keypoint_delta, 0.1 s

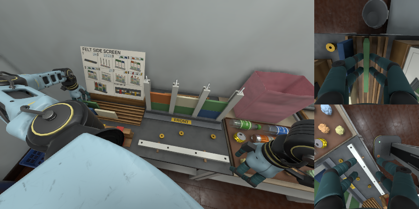R 287 424 67, 0 100 0, -65 0 -76, 42, tips 18 -29 131, 19 29 131, -19 29 131, -19 -29 131. L -484 582 470, 0 100 0, 17 0 99, 9, tips 19 12 131, 19 -13 132, -19 -14 131, -19 13 131. Base. Head 41 52. Camera 662, 0 79 61, 100 0 0

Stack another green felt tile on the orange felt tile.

R500500500t500500500i500500500m500500500r500499500 L500501500498499490501499509t500493497i500510495m500508496r500491496 B500500500
